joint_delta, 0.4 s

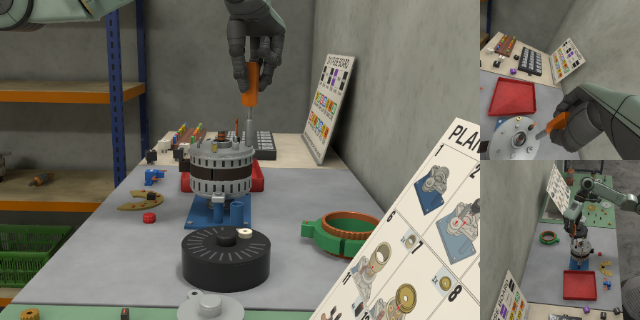R joints 31 27 86 31 -91 -52, 650 -205 256, 0 0 -100, 88 47 0, 20, tips 20 36 148, 31 76 150, 8 75 149, -13 51 68. Torso joints 817. Base. Camera 237 -950 323, 45 86 -25, 89 -46 2

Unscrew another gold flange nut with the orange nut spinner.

R507618292574372170501t500499499i500501500m500501500r500501500 B500500500
